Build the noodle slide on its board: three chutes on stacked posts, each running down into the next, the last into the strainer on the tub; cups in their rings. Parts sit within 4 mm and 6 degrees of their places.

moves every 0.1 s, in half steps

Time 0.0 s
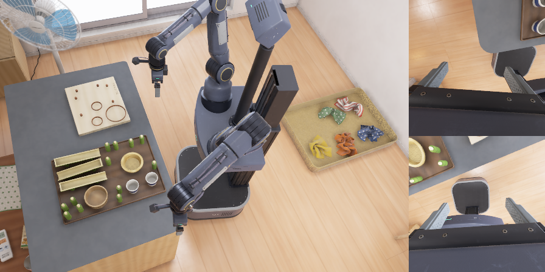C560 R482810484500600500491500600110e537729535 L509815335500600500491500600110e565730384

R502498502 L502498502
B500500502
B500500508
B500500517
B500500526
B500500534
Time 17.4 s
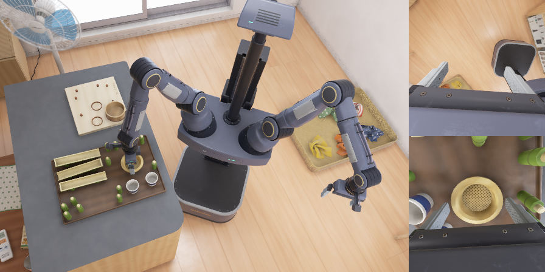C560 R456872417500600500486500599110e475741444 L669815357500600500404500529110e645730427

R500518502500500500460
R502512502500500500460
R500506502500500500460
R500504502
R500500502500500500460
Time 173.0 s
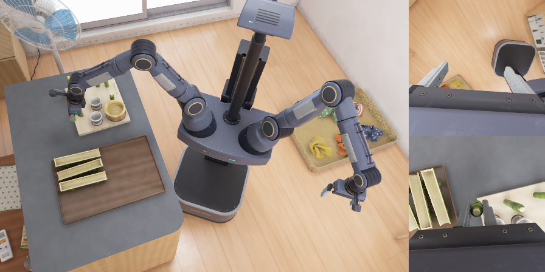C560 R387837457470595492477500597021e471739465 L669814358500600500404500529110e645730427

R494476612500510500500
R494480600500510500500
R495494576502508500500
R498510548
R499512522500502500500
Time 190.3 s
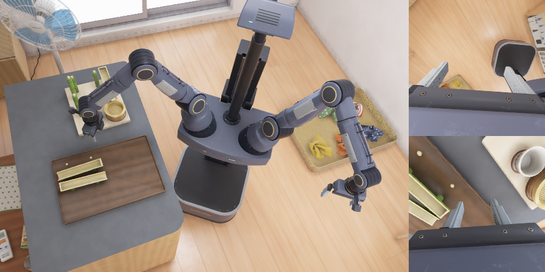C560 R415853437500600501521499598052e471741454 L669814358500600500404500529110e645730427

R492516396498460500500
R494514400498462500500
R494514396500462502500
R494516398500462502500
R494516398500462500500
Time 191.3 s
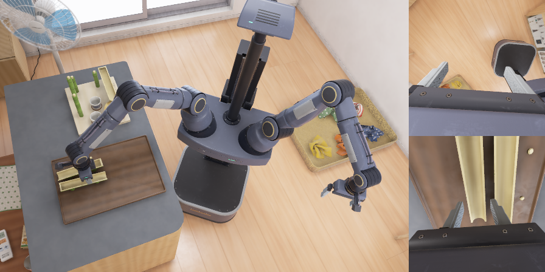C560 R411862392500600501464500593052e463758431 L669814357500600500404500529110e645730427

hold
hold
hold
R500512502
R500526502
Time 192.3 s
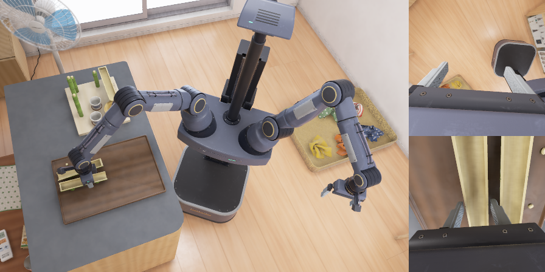C560 R411872392500600500464500593052e460763428 L669814357500600500404500529110e645730427

R502508502500500500460
hold
R502500502498500500490
R502500502498500500490
R502500502500500500490
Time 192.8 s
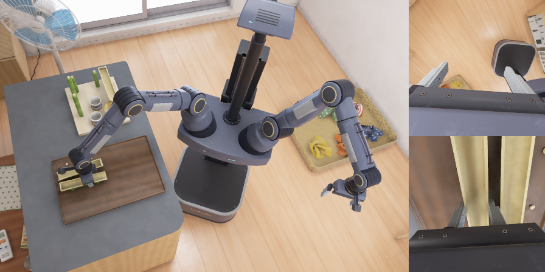C560 R411873392500600500464500593041e460763428 L669814358500600500404500529110e645730427

hold
hold
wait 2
R500472502
R500442504
R500410510
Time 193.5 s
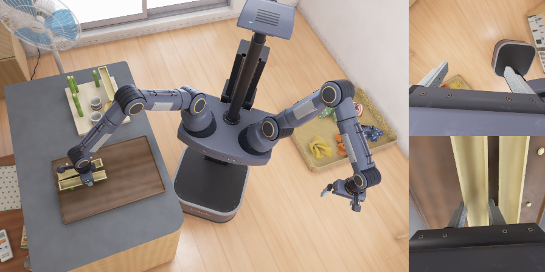C560 R411868392500600500464500593041e461760429 L669814357500600500404500529110e645730427

R499396520
R497394538
R494398556
R489412576
R487428590500498500500
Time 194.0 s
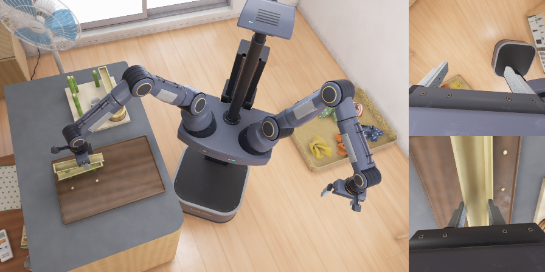C560 R410842404500600500464500593041e468746442 L669814358500600500404500529110e645730427

R486444602
R488460608
R486470610
R486474614
R486476618
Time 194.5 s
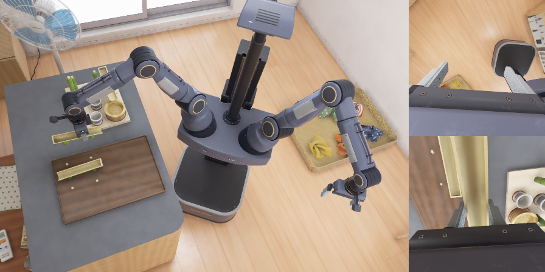C560 R406831431500600499463500593041e473739456 L669814358500600500404500529110e645730427

R486476616500498500500
R486476616
R486476616
R486476612
R486476614502498500500
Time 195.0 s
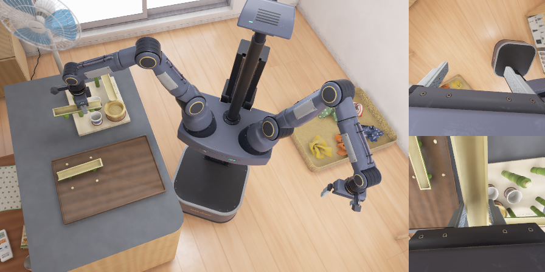C560 R402825461500600499462501593041e475737465 L669814358500600500404500529110e645730427

R486476614
R486476614
R486478614
R486478614
R486476616
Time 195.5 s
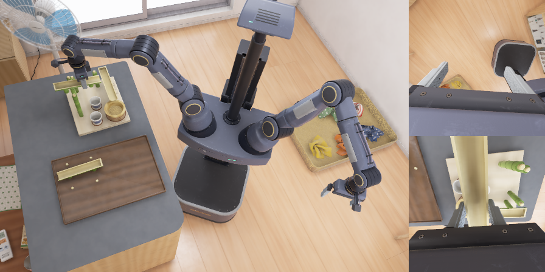C560 R399819491500600500461500592041e471740470 L669814358500600500404500529110e645730427

R486478612500498500500
R486484610
R486496602
R489512588
R494530568
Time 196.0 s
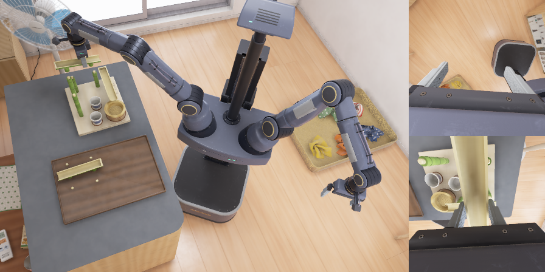C560 R395817518501600499460501592041e461749478 L669814358500600500404500529110e645730427

R494550548
R497560532
R499560518
R500550508
R502528500
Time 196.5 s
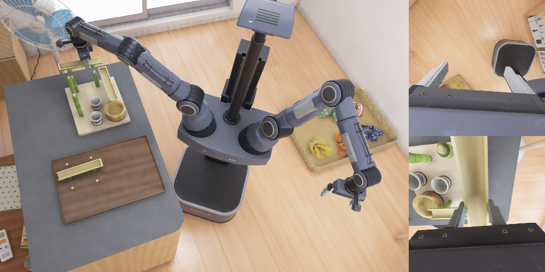C560 R394832526501600500461501592041e455756482 L669814358500600500404500529110e645730427

hold
R502498500
hold
hold
R502502500
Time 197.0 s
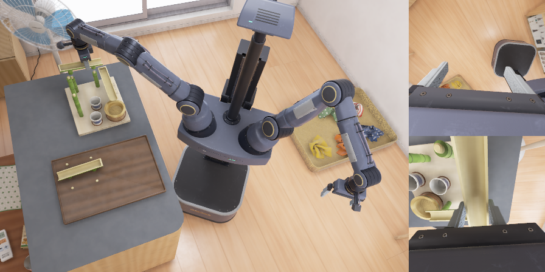C560 R394833526500600500461500592041e455756482 L669814358500600500404500529110e645730427

R502506500
R500510500
R500510500
R502508500
R502508500
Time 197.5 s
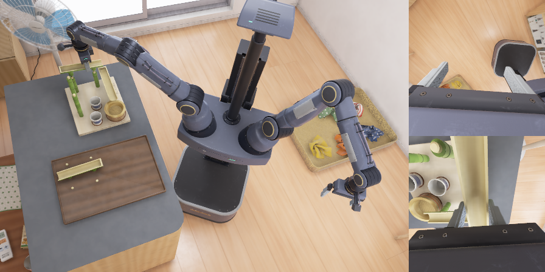C560 R394836526500600500461500592041e455757482 L669814358500600500404500529110e645730427

R500508500
R500510500
R502510500
R502510500
R502508500
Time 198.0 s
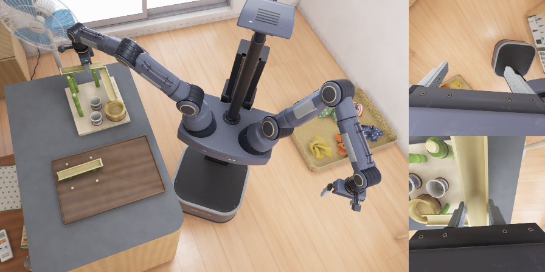C560 R394839526500600500461500592041e454758482 L669814358500600500404500529110e645730427

R502508500
R502510500
R502510500
R502510500
R500508500
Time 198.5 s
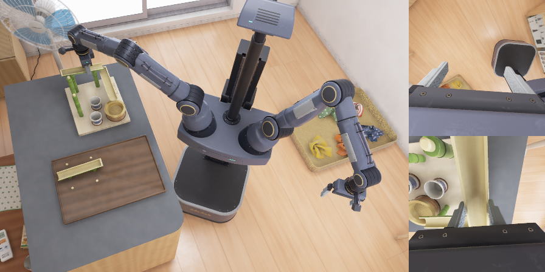C560 R394842526500600500461501592041e453758482 L669814358500600500404500529110e645730427

hold
hold
R502502500500500500511
hold
hold
hold
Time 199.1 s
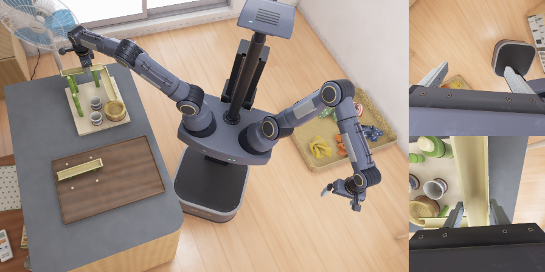C560 R394842526500600500461500592052e453759482 L669814358500600500404500529110e645730427

R502494500
R502472500
R502448498
R502424486
R505412466
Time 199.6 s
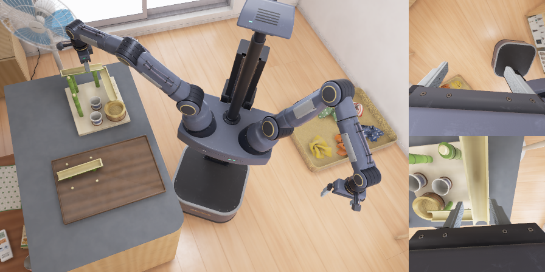C560 R394831524500600500460500592052e456755481 L669814358500600500404500529110e645730427

R508426440
R509448416500502500500
R511484402
R512508396
R512524396
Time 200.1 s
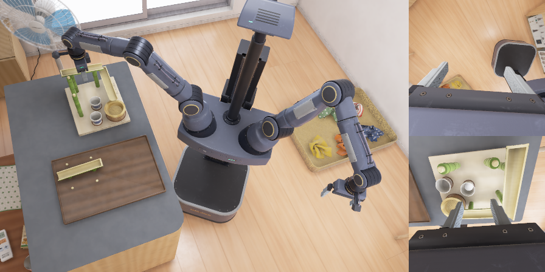C560 R396824500500600500461500592052e465744472 L669814358500600500404500529110e645730427

R512530398
R512534400
R512534398500502500500
R512534398
R512534400
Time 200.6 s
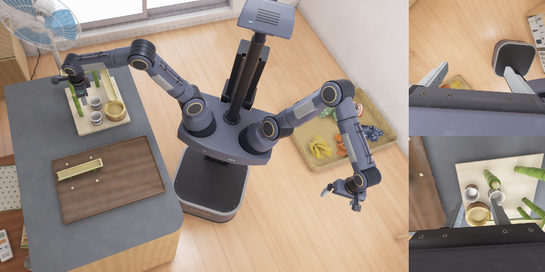C560 R399833473500600500462500593052e469741465 L669814358500600500404500529110e645730427

R512534400
R510536396
R510536396
R511534402498502500500
R512534400
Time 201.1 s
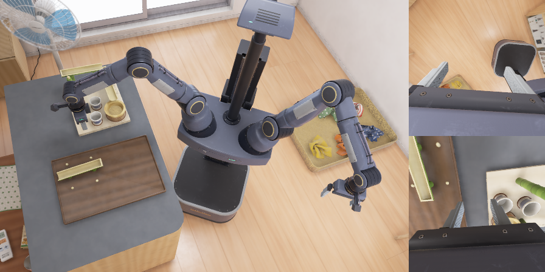C560 R401843446500600500463500593052e468743457 L669814357500600500404500529110e645730427

R512532400
R510532400
R512534400
R512534400
R509534404500502502500
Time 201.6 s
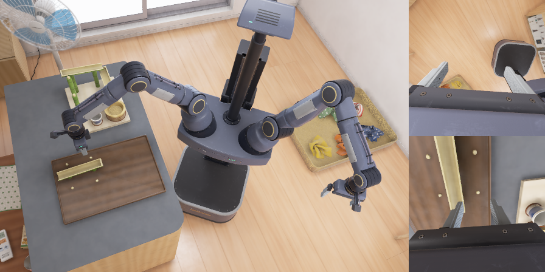C560 R404852419500600500463500593052e464748445 L669814357500600500404500529110e645730427

R509536416
R508538432
R505538460
R503538480
R500524496
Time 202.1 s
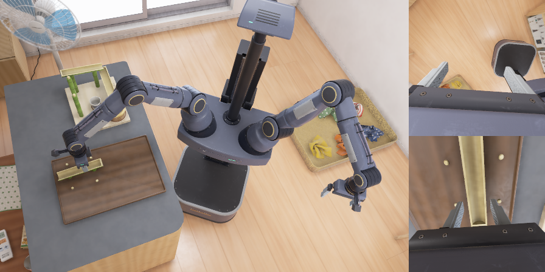C560 R405862406500600500464500593052e462756435 L669814357500600500404500529110e645730427

hold
hold
R502498500
R500502500
R500518500
R502536502
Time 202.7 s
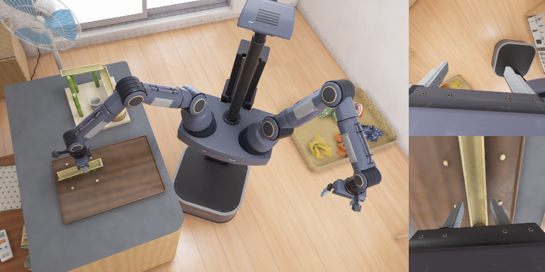C560 R405864406499600500464500593052e461757434 L669814358500600500404500529110e645730427

R502542502
R500534502500500500460
R502520502500500500460
R502510502500500500460
hold
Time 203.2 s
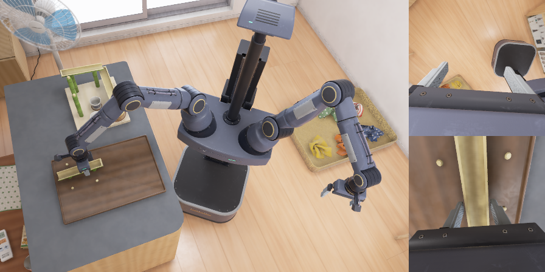C560 R405872406500600500464500593052e458761433 L669814357500600500404500529110e645730427

hold
R500498500498500500460
R500498500498500500490
R500498502500500500490
R502498502500500500490
hold
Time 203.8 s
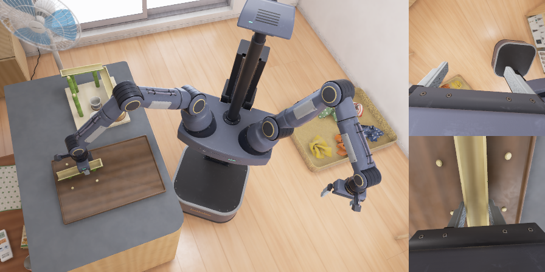C560 R405872406500600500464500593041e458762433 L669814357500600500404500529110e645730427

hold
hold
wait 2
R500472504
R498444510500504500500
R493430530500516500500
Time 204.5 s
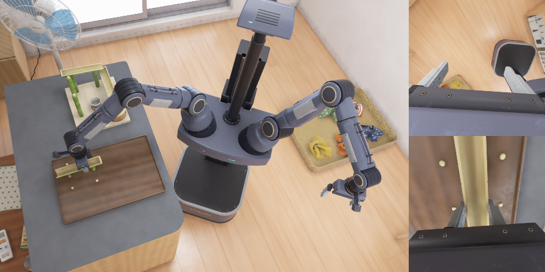C560 R405865408500600500466500594041e460758434 L669814357500600500404500529110e645730427

R488434554500528500500
R484440569500536500500
R481446575500540500500
R481450573500540500500
R481450573500538500500
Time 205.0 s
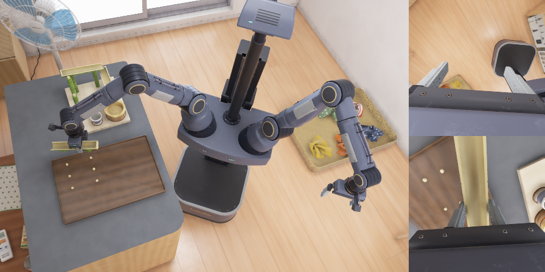C560 R400850425500600499499501600041e464750443 L669814358500600500404500529110e645730427

R483450573500538500500
R483450573500540498500
R481450573500540498500
R479448575500538500500
R481450573500538500500
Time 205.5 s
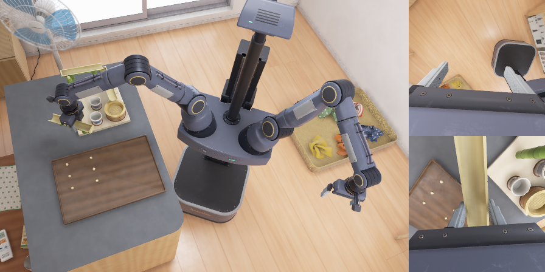C560 R395837445500600499534501594041e466746451 L669814357500600500404500529110e645730427

R483448573500540500500
R483452573502538500500
R481450573500538500500
R481448575500540500500
R481448575500540500500
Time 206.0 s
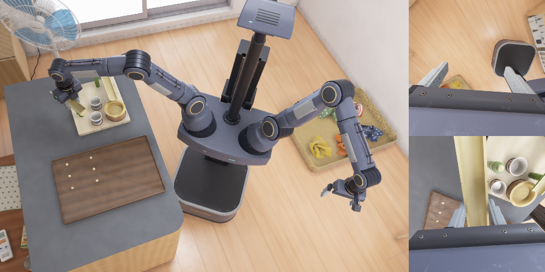C560 R391825462500600500563500578041e465745456 L669814357500600500404500529110e645730427

R483450573500538500500
R483450575500538500500
R483454573500538500500
R484458569500536500500
R486478560500532500500
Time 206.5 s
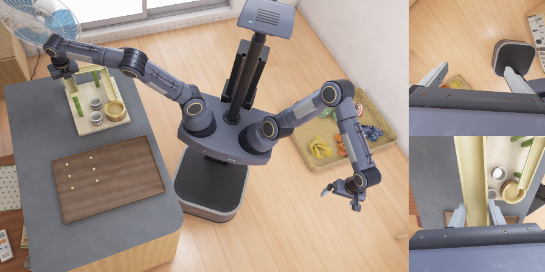C560 R385812482500600499587500549041e461748461 L669814358500600500404500529110e645730427

R488500552502526500500
R493524532502516500500
R495536518500510502500
R500526506
R502510502
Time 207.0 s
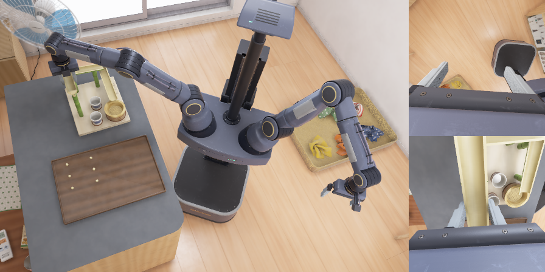C560 R384818488500600500592500539041e458751463 L669814358500600500404500529110e645730427

hold
hold
R502500502
R502506502
R502510500
R502510500
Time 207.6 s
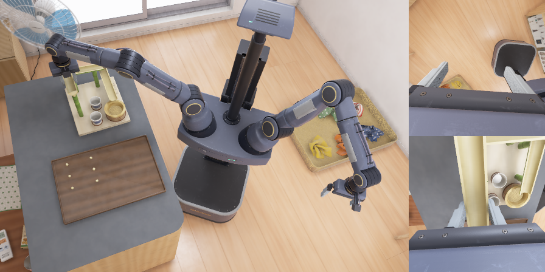C560 R384820488500600500592500539041e457751463 L669814358500600500404500529110e645730427

R502508500
R502508502
R502510500
R504510500
R502510500
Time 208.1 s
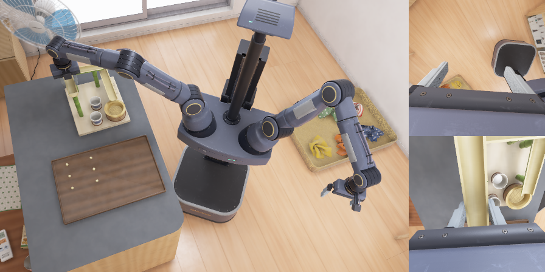C560 R384823488500600500592500539041e457752462 L669814358500600500404500529110e645730427

R502508502
R502508502
R502508500
R502510500
R502510500
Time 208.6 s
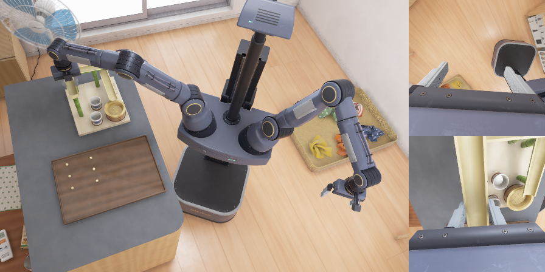C560 R384826488500600500592500539041e457752462 L669814358500600500404500529110e645730427

R502510502
R502508502
R502506502
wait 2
R500502500500500500511
hold
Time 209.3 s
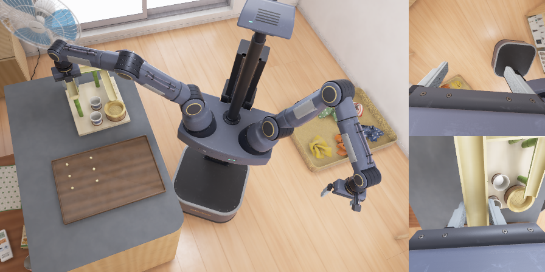C560 R384827488500600500592500539041e456753462 L669814358500600500404500529110e645730427

hold
hold
R502494502
R502472502
R502446502
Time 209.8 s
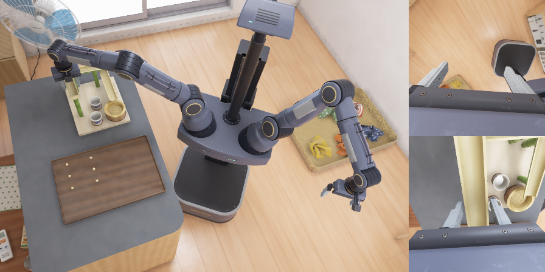C560 R384826488500600500592500540052e457752462 L669814358500600500404500529110e645730427

R506420500
R516406499
R536404497
R560416494
R578432491
